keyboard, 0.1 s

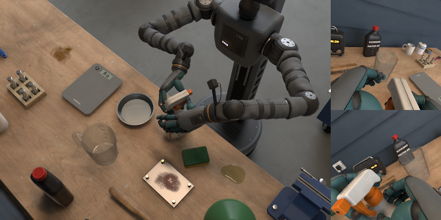R 13 1048 619, 32 37 -87, -94 -1 -35, 25, tips 16 33 122, 23 71 127, 5 75 127, -12 78 121, -27 64 110. L -1 1019 593, -48 62 63, 80 0 60, 96, tips 17 17 121, 21 -106 124, 4 -106 125, -13 -107 122, -28 -104 102. Camera 1232, -2 86 50, 100 3 0

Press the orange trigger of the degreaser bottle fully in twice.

R> d1 x15 L> a7 s3 x1
